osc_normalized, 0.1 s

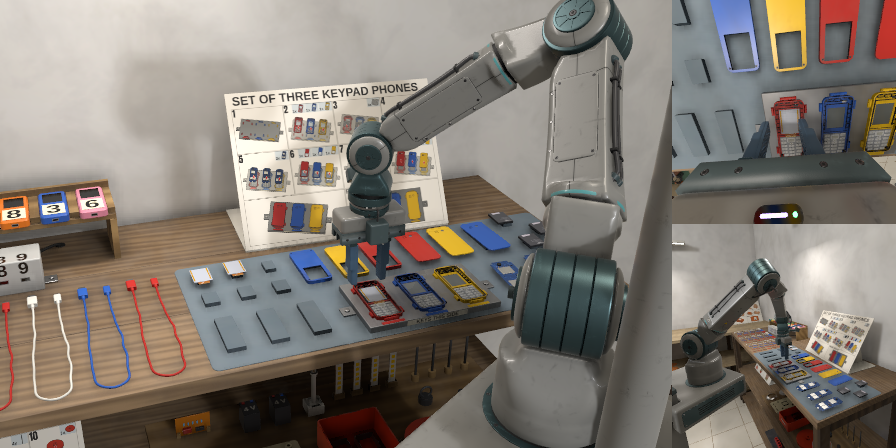R 461 -137 53, 0 -1 -100, -48 -88 0, 40. Base. Camera -242 778 716, 58 -68 -44, -76 -65 2

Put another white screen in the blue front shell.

[0.126, 0.047, 0.015, 0.000, 0.000, 0.000, 0.24, 0.000, 0.000, 0.000]
